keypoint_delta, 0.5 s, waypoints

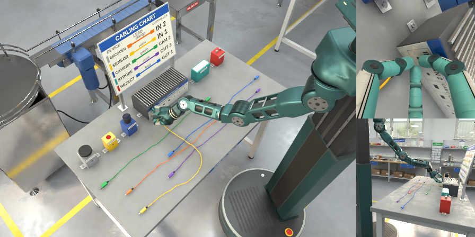R -120 1254 912, -56 63 54, 37 -39 84, 6, tips 0 -12 150, 12 7 153, -6 4 149. Base. Camera 1311, 0 82 58, 100 0 0

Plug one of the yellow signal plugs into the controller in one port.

R536517468479504478512471540t500482502i513508500m479512504 B500500500
